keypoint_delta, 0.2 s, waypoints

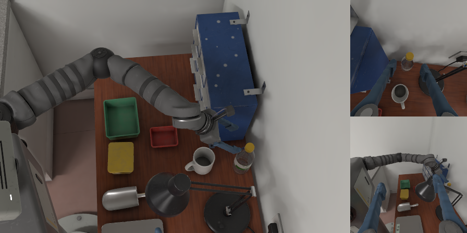R -80 1038 196, -4 24 97, 99 -12 7, 124. L 228 1309 566, 66 75 3, 5 0 -100, 64. Camera 2350, 2 90 44, 100 -3 0

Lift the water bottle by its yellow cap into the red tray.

R500500500500500500500500500 L526527500502500501501500501
